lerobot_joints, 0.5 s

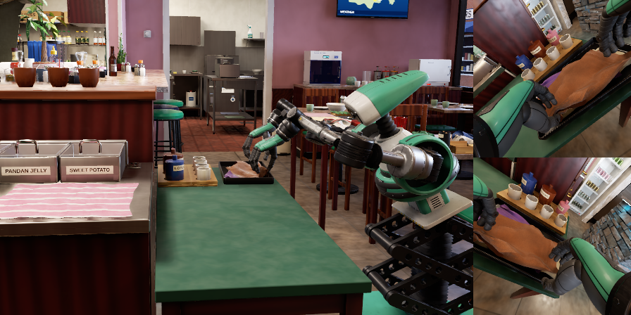R joints 116 65 -63 118 72 -85 56, 602 -217 53, 5 12 -99, 100 -6 4, 45, tips 15 17 124, 21 76 125, 4 77 125, -12 77 121, -27 79 109. L joints 132 24 -84 101 67 -82 71, 613 -40 41, 5 -7 -100, -99 14 -6, 20, tips 15 -29 124, 21 -64 126, 4 -65 125, -13 -65 122, -28 -67 109. Torso joints 28. Base. Camera 963 1824 432, -13 -97 -18, -99 13 2
{"right_j1.pos": 116.1, "right_j2.pos": 65.2, "right_j3.pos": -63.5, "right_j4.pos": 117.5, "right_j5.pos": 72.0, "right_j6.pos": -84.6, "right_j7.pos": 55.6, "right_grip.pos": 46, "right_thumb_x.pos": 15.2, "right_thumb_y.pos": 16.9, "right_thumb_z.pos": 124.0, "right_index_x.pos": 20.8, "right_index_y.pos": 76.4, "right_index_z.pos": 125.4, "right_middle_x.pos": 4.1, "right_middle_y.pos": 76.5, "right_middle_z.pos": 125.0, "right_ring_x.pos": -12.3, "right_ring_y.pos": 76.8, "right_ring_z.pos": 121.4, "right_little_x.pos": -27.4, "right_little_y.pos": 78.9, "right_little_z.pos": 109.0, "left_j1.pos": 131.6, "left_j2.pos": 24.1, "left_j3.pos": -84.1, "left_j4.pos": 101.2, "left_j5.pos": 67.5, "left_j6.pos": -81.9, "left_j7.pos": 71.5, "left_grip.pos": 21, "left_thumb_x.pos": 14.6, "left_thumb_y.pos": -29.4, "left_thumb_z.pos": 124.0, "left_index_x.pos": 21.3, "left_index_y.pos": -64.5, "left_index_z.pos": 125.6, "left_middle_x.pos": 4.0, "left_middle_y.pos": -64.8, "left_middle_z.pos": 125.0, "left_ring_x.pos": -12.9, "left_ring_y.pos": -64.7, "left_ring_z.pos": 121.9, "left_little_x.pos": -27.9, "left_little_y.pos": -66.9, "left_little_z.pos": 109.2, "t1.pos": 28.5, "forward.pos": 0.0, "left.pos": 0.0, "turn_left.pos": 0.0}

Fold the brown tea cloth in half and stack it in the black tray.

{"right_j1.pos": 116.1, "right_j2.pos": 62.5, "right_j3.pos": -63.8, "right_j4.pos": 112.8, "right_j5.pos": 71.6, "right_j6.pos": -84.2, "right_j7.pos": 51.9, "right_grip.pos": 47, "right_thumb_x.pos": 15.3, "right_thumb_y.pos": 16.2, "right_thumb_z.pos": 124.1, "right_index_x.pos": 20.7, "right_index_y.pos": 76.7, "right_index_z.pos": 125.4, "right_middle_x.pos": 4.1, "right_middle_y.pos": 76.4, "right_middle_z.pos": 124.9, "right_ring_x.pos": -12.3, "right_ring_y.pos": 76.8, "right_ring_z.pos": 121.4, "right_little_x.pos": -27.3, "right_little_y.pos": 79.0, "right_little_z.pos": 109.0, "left_j1.pos": 132.0, "left_j2.pos": 22.3, "left_j3.pos": -84.4, "left_j4.pos": 98.6, "left_j5.pos": 67.6, "left_j6.pos": -83.7, "left_j7.pos": 72.6, "left_grip.pos": 21, "left_thumb_x.pos": 14.5, "left_thumb_y.pos": -29.4, "left_thumb_z.pos": 124.0, "left_index_x.pos": 21.4, "left_index_y.pos": -64.4, "left_index_z.pos": 125.6, "left_middle_x.pos": 4.0, "left_middle_y.pos": -64.7, "left_middle_z.pos": 125.0, "left_ring_x.pos": -12.9, "left_ring_y.pos": -64.8, "left_ring_z.pos": 121.9, "left_little_x.pos": -28.4, "left_little_y.pos": -66.6, "left_little_z.pos": 109.5, "t1.pos": 28.5, "forward.pos": 0.1, "left.pos": 0.0, "turn_left.pos": 0.0}
